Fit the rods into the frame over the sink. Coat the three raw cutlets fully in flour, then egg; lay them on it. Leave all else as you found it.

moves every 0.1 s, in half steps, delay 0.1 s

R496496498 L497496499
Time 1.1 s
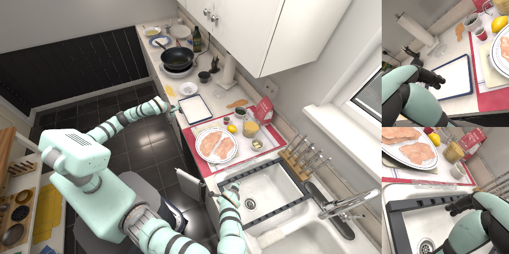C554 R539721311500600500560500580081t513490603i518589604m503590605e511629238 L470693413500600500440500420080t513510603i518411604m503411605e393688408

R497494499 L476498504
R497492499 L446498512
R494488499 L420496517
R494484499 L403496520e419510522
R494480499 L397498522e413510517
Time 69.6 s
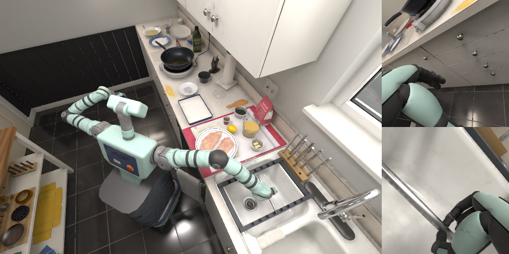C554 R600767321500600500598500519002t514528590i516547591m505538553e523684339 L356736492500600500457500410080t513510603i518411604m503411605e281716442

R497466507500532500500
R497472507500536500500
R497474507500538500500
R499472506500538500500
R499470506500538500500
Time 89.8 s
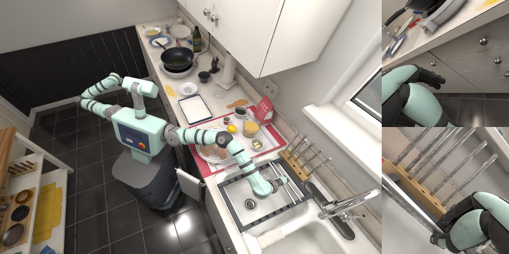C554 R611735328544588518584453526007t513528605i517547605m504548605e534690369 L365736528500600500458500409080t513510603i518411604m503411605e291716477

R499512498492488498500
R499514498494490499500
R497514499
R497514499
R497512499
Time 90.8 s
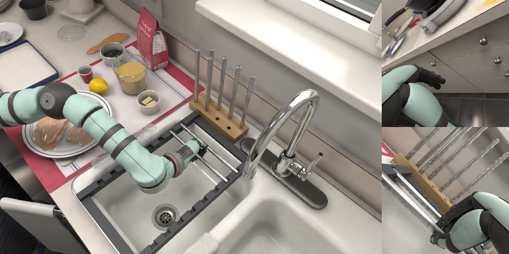C552 R509689373534589532564453561007t513528605i517548605m504548605e424642380 L207685467500600500494500400080t513510603i518411604m503411605e156665392

Rt501509497i500494498m500498499
Rt499500500i500499500m500499500
Rt500499500i500501500m500501500
Rt500498500i500502500m500502500
Rt500498500i500502500m500503500
Rt500498500i500503500m500503500
Rt500493500i500509500m500508500
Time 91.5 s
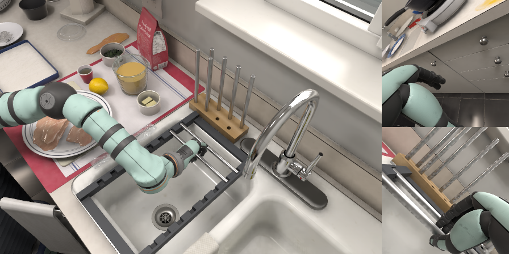C552 R509689373534589532564453561012t513526605i517550606m504550605e424642380 L207685467500600500494500400080t513510603i518411604m503411605e156665392

Rt500494500
hold
hold
hold
hold
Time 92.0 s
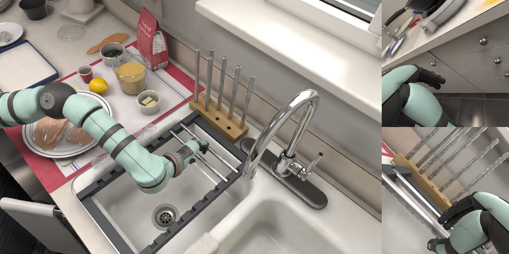C552 R509689373534589532564453561026t513520605i517559606m504558605e424642380 L207685467500600500494500400080t513510603i518411604m503411605e156665393

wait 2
R494486493
R489470488
R485458489506504501500
R482452493519510504500
R485456505532516508500
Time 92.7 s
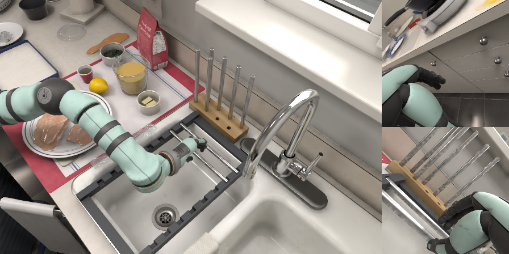C552 R507683371534587535566452557026t513520605i517559606m504558605e423639382 L207685467500600500494500400080t513510603i518411604m503411605e156665392

R489470518543522510500
R493480526549526510500
R495484527549526510500
R495484526549526510500
R493482526549526510500
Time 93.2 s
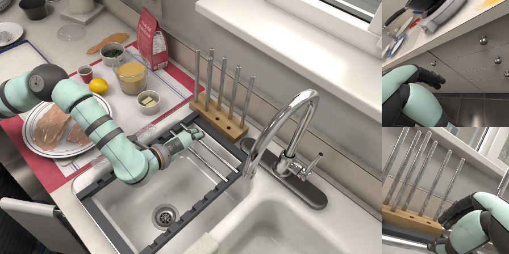C552 R505676378538570561579442517026t513520605i517559606m504558605e420632386 L207685467500600500494500400080t513510603i518411604m503411605e156665393

R493482528549526512500
R493484528549526512500
R493484528549526510500
R494484530549526510500
R494484530549524510500
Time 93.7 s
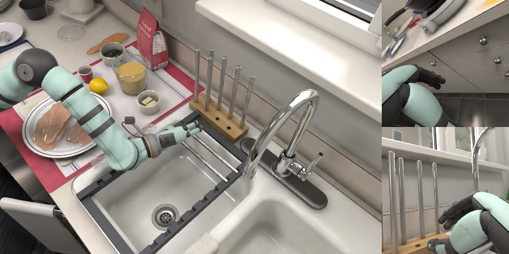C552 R504671387550540576583454470026t513520605i517559606m504558605e415624390 L207685467500600500494500400080t513510603i518411604m503411605e156665392

R492484530549526510500
R492484530549526510500
R492482532549524510500
R499484533545524511500
R510488537537520511500
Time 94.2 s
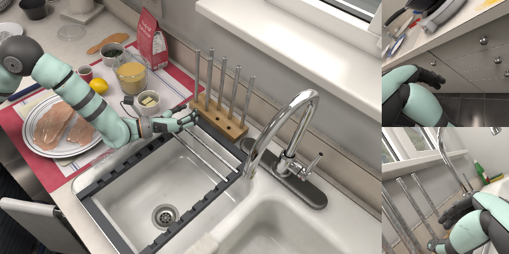C552 R503666396567509574574485435026t513520605i517559606m504558605e409616391 L207685467500600500494500400080t513510603i518411604m503411605e156665392

R518490539526514507500
R525492534513506502500
R523496524504502501500
R514498509
R504496501
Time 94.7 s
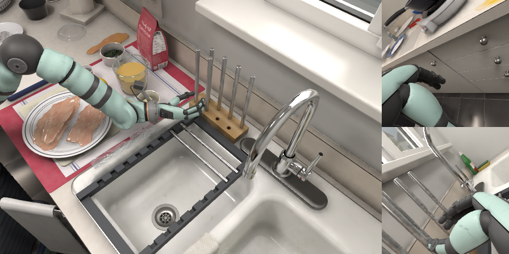C552 R509665405573501568568500427026t513520605i517559606m504558605e409616392 L207685467500600500494500400080t513510603i518411604m503411605e156665392

hold
hold
hold
R510498510t500502499i500498499m499498500
R521498522502498498500
R523498522t500502500
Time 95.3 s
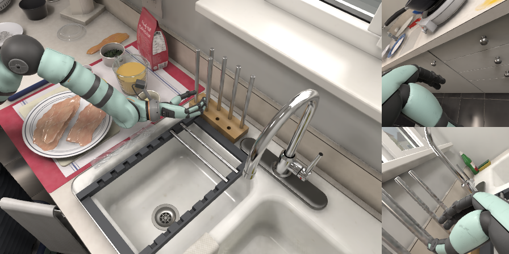C552 R510664406573501568568500427026t513520605i517559606m504558605e409617392 L206685467500600500494500400080t513510603i518411604m503411605e156665392

R520496518
R517498515
R513496512
R507496507
hold
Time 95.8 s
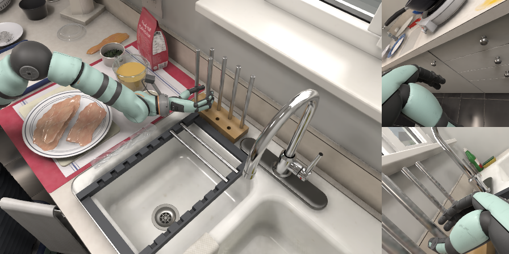C552 R516664412573500569569500427022t513522605i517557605m503557605e412621392 L207685467500600500494500400080t513510603i518411604m503411605e156665392

hold
hold
Rt500505500i500497500m500495500
hold
Rt500505500i500496501m500495500
Rt500505500i500496501m500495500
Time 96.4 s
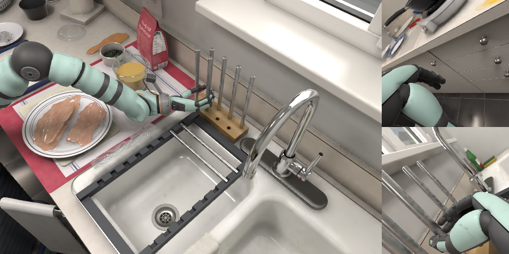C552 R516664412573500569569500427015t513525605i517555605m503553605e413621392 L207685467500600500494500400080t513510603i518411604m503411605e156665392

Rt500505500i500496500m500495500
Rt500505500i500493500m500495500
Rt500500499i500493500m501500500
hold
Rt500509497i500496498m501496498
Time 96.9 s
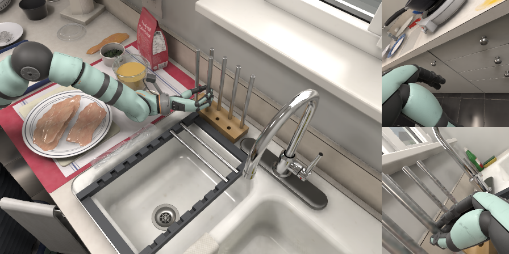C552 R516664412573500569569500427010t513527605i517549607m503550606e413621392 L207685467500600500494500400080t513510603i518411604m503411605e156665392

Rt501517495i500494496m500494497
Rt502522493i500491495m500493497
Rt502519493
Rt502518494i499489496m500493497
hold
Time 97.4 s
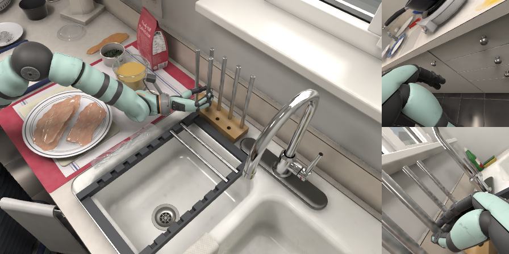C552 R516665412573500569569500427007t513530604i518549605m504549605e413621392 L207685467500600500494500400080t513510603i518411604m503411605e156665392

hold
R498482498
R498466498
R498460498e487482497
R498458498
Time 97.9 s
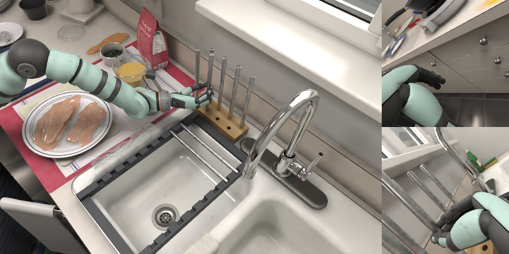C552 R516660412573500569569499427007t513530605i517549605m503549605e411620393 L207685467500600500494500400080t513510603i518411604m503411605e156665392

R499462496
R500468498
R498480498
hold
R500494498
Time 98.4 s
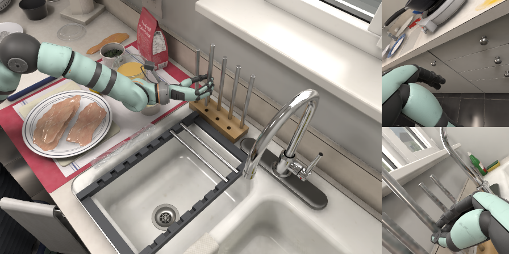C552 R516653412573500569569500427007t513530605i517549605m503549605e408616392 L207685467500600500494500400080t513510603i518411604m503411605e156665392

hold
hold
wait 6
R483496469
R470494441498500500500
R467494429489494498500
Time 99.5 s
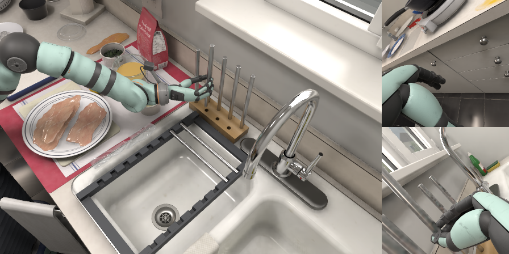C552 R515653410573500569569500427007t513530605i517549605m503549605e407615392 L207685467500600500494500400080t513510603i518411604m503411605e156665392

R471498428478488494500
R482504440466482493500
R491510455455476491500
R494512460451474490500
R494512460451474490500t501517493m501493497
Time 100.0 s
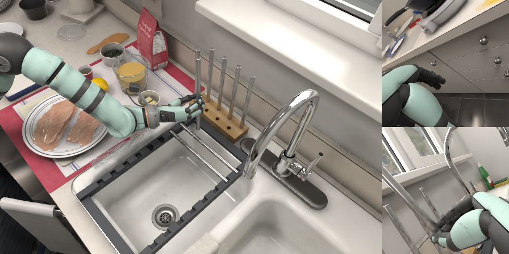C552 R508655394563515576578478441006t513530605i517549605m503549605e406613387 L206685467500600500494500400080t513510603i518411604m503411605e156665392

R492508461451472488500
R492510463451472488500
R492514463451474490500
R492516463451474490500
R492518463451474490500
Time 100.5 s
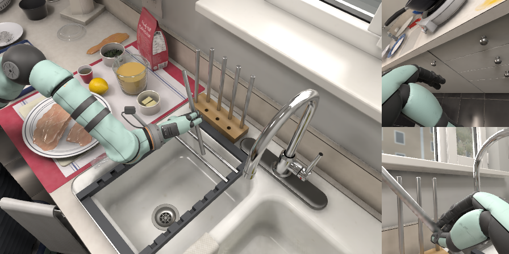C552 R506660384545548575585451481007t513530605i517549605m504549605e412619386 L207685467500600500494500400080t513510603i518411604m503411605e156665392

R493522465451474490500
R493526465451474488500
R493530465451472488500
R491532467451472490500
R491532467453474489500
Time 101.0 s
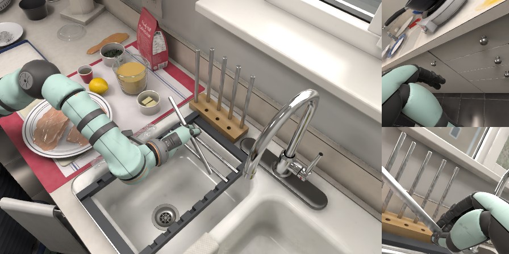C552 R503669374534576555578444529007t513530605i517549605m504549605e418629383 L207685467500600500494500400080t513510603i518411604m503411605e156665392

R492532469455476489500
R492532473462480492500
R494532483474488495500
R496532491489494498500
R497520495496498499500
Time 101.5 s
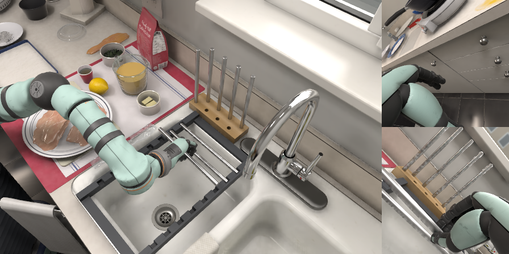C552 R501680366532590529564457563007t513530605i517549605m504549605e421635382 L207685467500600500494500400080t513510603i518411604m503411605e156665392

R500508498
hold
hold
hold
R498504498
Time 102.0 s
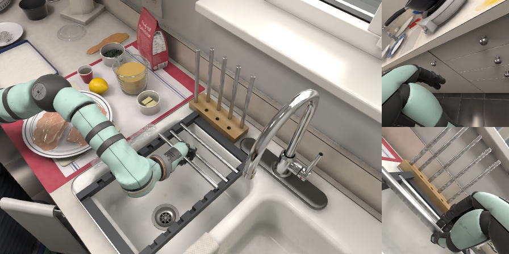C552 R501683365532591528564458565007t513530605i517549605m504549605e422636381 L207685467500600500494500400080t513510603i518411604m503411605e156665392

R496514499
R496516499
R498514498
R500512498
R499510496
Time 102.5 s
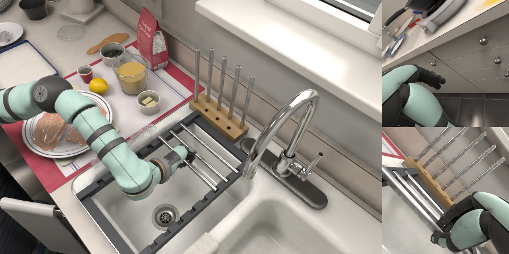C552 R501688366532591528564458564006t513530605i517549605m504549605e422637381 L207685467500600500494500400080t513510603i518411604m503411605e156665392

R497504496
R498500498
hold
hold
hold
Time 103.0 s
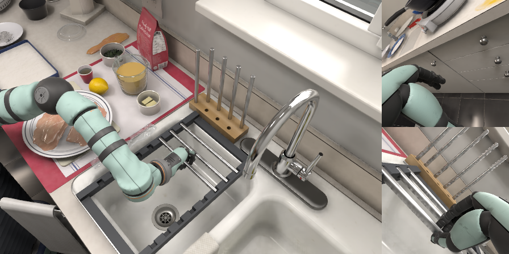C552 R501689366532591528564458564006t513530605i517549605m504549605e422638381 L207685467500600500494500400080t513510603i518411604m503411605e156665392

Rt500509498i500494498m500496499
Rt500501500i500499500m500499500
Rt500499500i500501500m500501500
Rt500499500i500502500m500502500
Rt500498499i500502499m500503499
Ri500503500m500503500
Rt500492500i500508500m500508500
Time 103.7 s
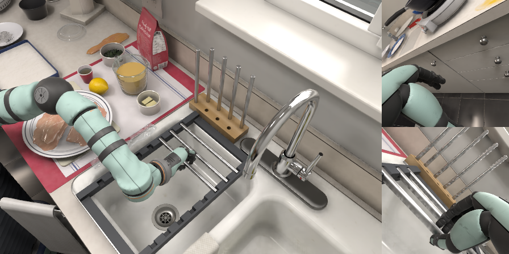C552 R501689366532591528564458564012t513527605i518551605m504551605e422638381 L207685467500600500494500400080t513510603i518411604m503411605e156665392

Rt500493500m500507500
hold
hold
hold
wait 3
R494486493
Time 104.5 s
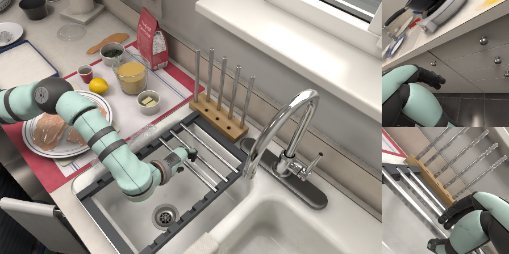C552 R501689366532591528564458564026t513520604i518559606m504559605e422638381 L207685467500600500494500400080t513510603i518411604m503411605e156665392

R487466488
R484454493508504500500
R483452506523510503500
R486458519536518507500
R492472532545524511500
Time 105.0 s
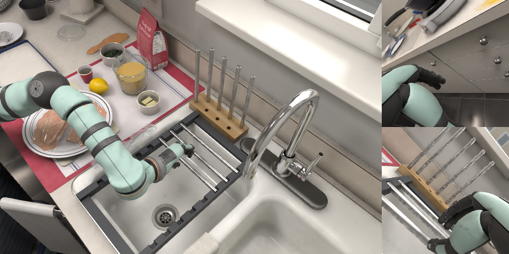C552 R498681365532588534567454558026t513520604i518559606m504559605e421634382 L207685467500600500494500400080t513510603i518411604m503411605e156665392

R494480540549526512500
R494482542551528510500
R493484544551528510500
R492484542549526510500
R492484542549526510500
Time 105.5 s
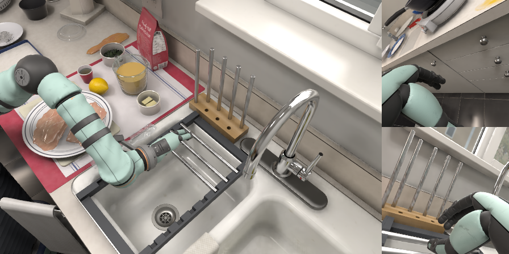C552 R497675378537569562581443514026t513520604i518559606m504559605e415624385 L207685467500600500494500400080t513510603i518411604m503411605e156665393

R493484544551526510500
R493484544551526510500e474468493
R493484544549526512500
R493484544549526512500
R493484544549526510500
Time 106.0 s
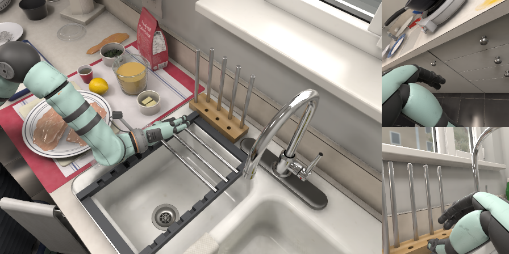C552 R496670391550538577584457467026t513520604i518559606m504559605e408615385 L207685467500600500494500400080t513510603i518411604m503411605e156665393

R493484546549528510500
R493484546551528510500
R497486547547524509500
R508488549538520508500
R518490547526514505500
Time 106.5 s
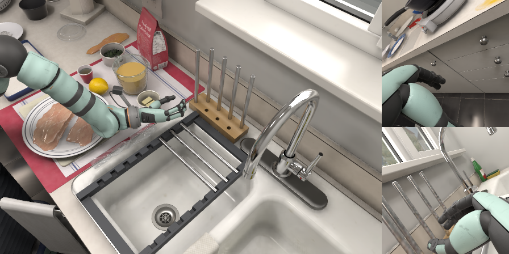C552 R495665404568507573573489433026t513520604i518559606m504559605e404611383 L206685467500600500494500400080t513510603i518411604m503411605e156665392

R526494538513506503500
R525496523504502501500
R512498510
R502496502
R500496498
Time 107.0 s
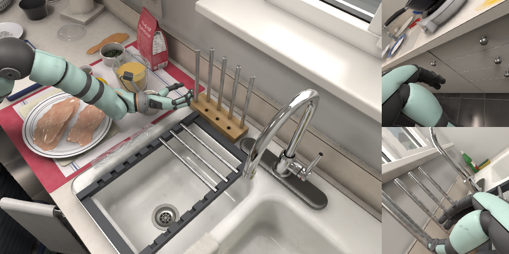C552 R500664414573500568568500427026t513520604i518559606m504559605e407613385 L207685467500600500494500400080t513510603i518411604m503411605e156665392

R500496498
hold
hold
R512498510502500500500t500503500i500498500m500499500
R523498524t500507499i500495499m500498499
R524498526t500503500i500498500m500499500
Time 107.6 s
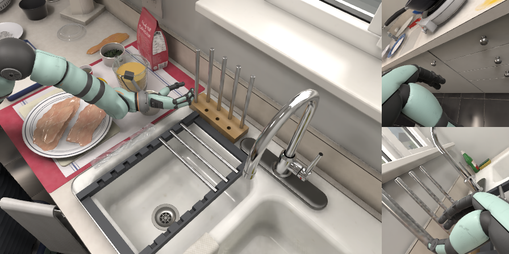C552 R502664415573500568568500427026t513520605i518559606m504559605e408614385 L206685467500600500494500400080t513510603i518411604m503411605e156665392

R520498518t499500500m500499500
R517498515t500498500
R515496511
R507496505t500499500
hold
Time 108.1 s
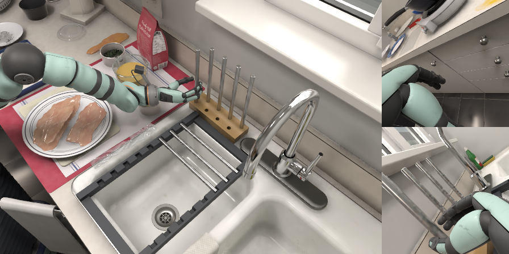C552 R508664421573500568568500427022t513523604i518556606m504557605e411618386 L207685467500600500494500400080t513510603i518411604m503411605e156665392

hold
Rt500502500i500496500m500497500
Rt500504500i500494500m500495500
Rt500504500
Rt500504500i500494500m500495500
Rt500504500i500494500m500495500
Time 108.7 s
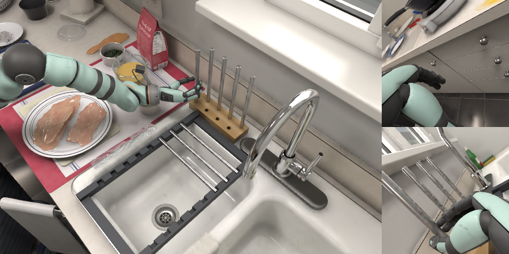C552 R508664421573500568568500427015t513525604i518552606m504553605e411618386 L207685467500600500494500400080t513510603i518411604m503411605e156665392

Ri500494500m500495500
Rt500499500i500497499m500495500
Ri500499499m500495500
R500498498t500505499i500495499m500499500
Rt501513497i500492498m500499499
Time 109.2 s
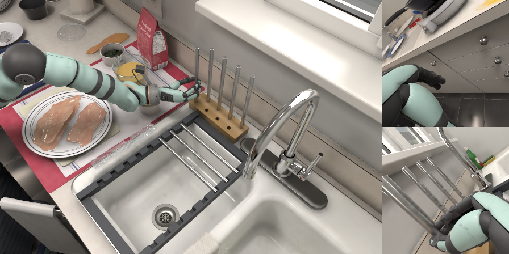C552 R508664421573500568568500427010t513525605i518547606m504547606e411618386 L207685467500600500494500400080t513510603i518411604m503411605e156665392

Rt502518494i499488496m500497497
Rt502518494i499488495m500495497
Rt501518494i498486494m500494497
Rt501517494m500495498
Rt501513496i499489496m500497499
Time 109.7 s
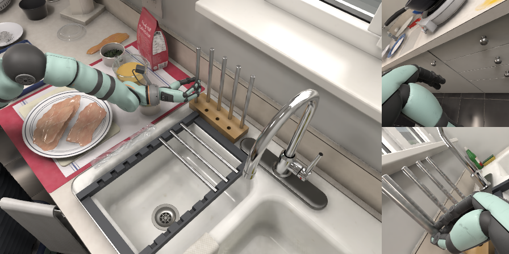C552 R508665421573500568568500427005t513529604i518545606m504547605e411619386 L206685467500600500494500400080t513510603i518411604m503411605e156665392

Rt500503499i501497499m499500500
Rt501501500m500501501
Ri500498499
hold
Rt501503499i500497499m500499500
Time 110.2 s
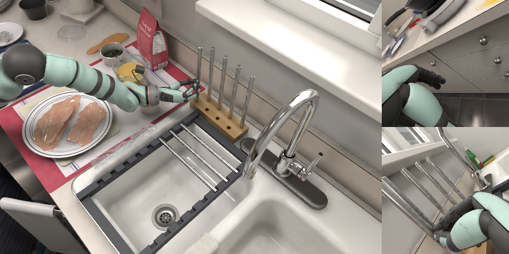C552 R508664421573500568568500427000t512533603i518541604m504545605e411619386 L206685467500600500494500400080t513510603i518411604m503411605e156665392

Rt500498501i500501501
Rt500501502i500500501m500497501
Rt500501501
Rt500503501i500501500m500499501
Rt501503499i500496499m500499499
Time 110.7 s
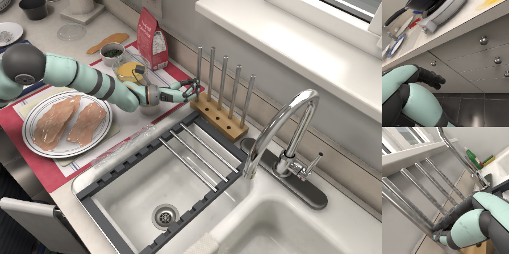C552 R508664421573500568568500427000t512533605i518543606m504544606e411619386 L206685467500600500494500400080t513510603i518411604m503411605e156665392

Rt501507497i499494498m500498498
hold
Rt501503498i500499499m500500499
Rt501495500i501508501m500506500
Rt501490500i501513501m500510500
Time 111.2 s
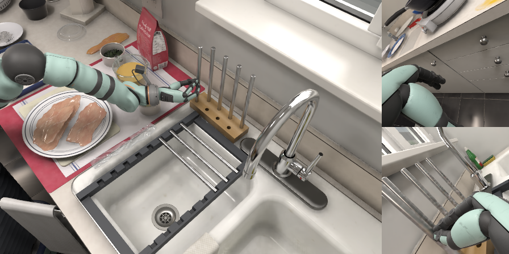C552 R508664421573500568568500427000t512533604i517541605m504544605e411619386 L206685467500600500494500400080t513510603i518411604m503411605e156665392

R502498502i501514500m500511500
R502496502500498500500t500491500i500510498
R502496500t500496500i500507499
R500496502i500503500
R501498504
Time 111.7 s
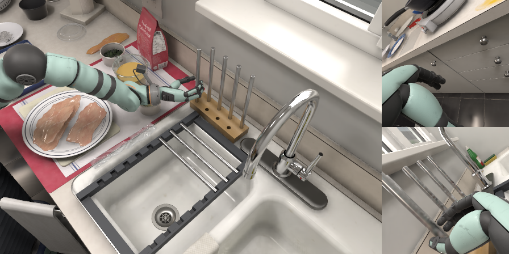C552 R508664422572500569569500428020t513523604i518555605m504556605e411619386 L207685467500600500494500400080t513510603i518411604m503411605e156665392

R502498502
hold
hold
hold
hold
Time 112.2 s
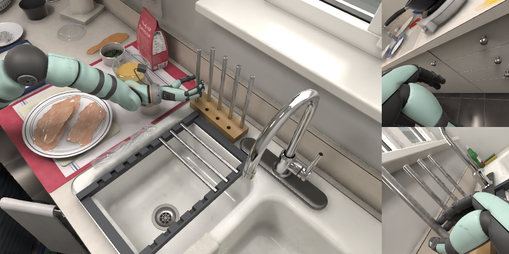C552 R509665422572500569569500428021t513522604i518556605m504556605e412619387 L207685467500600500494500400080t513510603i518411604m503411605e156665392

Rt500502500i500498500m500498500
Rt500504500i500495500m500495500
hold
Rt500504500i500495500m500495500
Ri500495500m500495500
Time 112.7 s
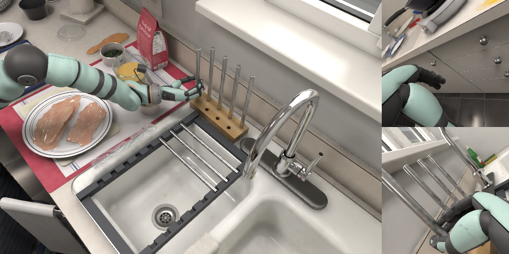C552 R509665422572500569569500428013t513526604i518551605m504551605e412619387 L207685467500600500494500400080t513510603i518411604m503411605e156665392

Rt500503500i500495500m500495500
Rt500499500i500495500m500495500
Rt500502499i499498499m500499499
Rt501509498i499495498m500498499
Rt501516495i499493497m500497498
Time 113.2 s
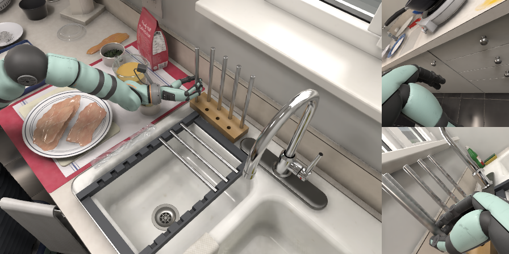C552 R509664422572500569569500428009t513525604i518547605m503548605e412619387 L207685467500600500494500400080t513510603i518411604m503411605e156665392

Rt501517495i499491497m500496498
Ri499490496m500494497
Ri499489496
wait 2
Rt501508498i500495498m500497499
Rt500501500i500501500m501500500
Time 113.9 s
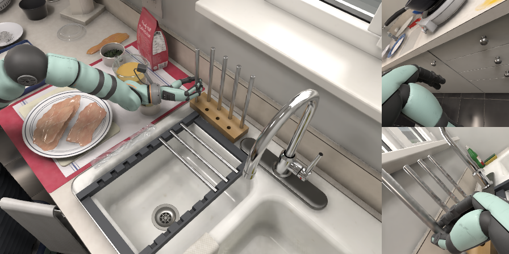C552 R509664422572500569569500428006t513528604i517547605m503548605e412619387 L207685467500600500494500400080t513510603i518411604m503411605e156665392

R497498496500500502500t500499500m500501500
Rt500499500i500502500m500502500
R499496496500502500500t500498500i500502500m500502500
Rt500497500i500503500m500503500
R497496495t500495500i500506500m500506500
R494496493t500497500
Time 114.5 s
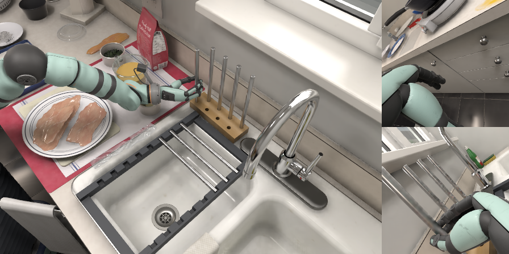C552 R509665422573500568568500427012t513526604i517550606m503551605e412619387 L207685467500600500494500400080t513510603i518411604m503411605e156665392

R495496495t500499500
hold
hold
hold
hold
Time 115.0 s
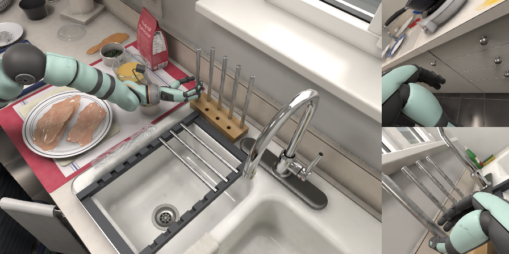C552 R508664421573500568568500427020t513523604i517555606m503556605e411618386 L207685467500600500494500400080t513510603i518411604m503411605e156665392

Rt500506500i501494500m500494500
hold
Ri500494500
Rt500505500i500493500m500494500
Rt500505500i500494500m500494500
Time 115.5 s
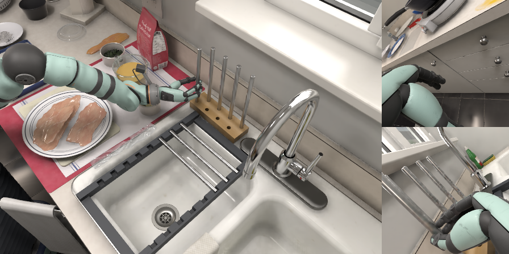C552 R508664421573500568568500427010t513528605i518550606m503551606e411618386 L207685467500600500494500400080t513510603i518411604m503411605e156665392

Rt500499500i500498500m500494500
Rt500505498i499495498m501499499
Rt501509497i499495498m501499498
hold
Ri500495498m500498499
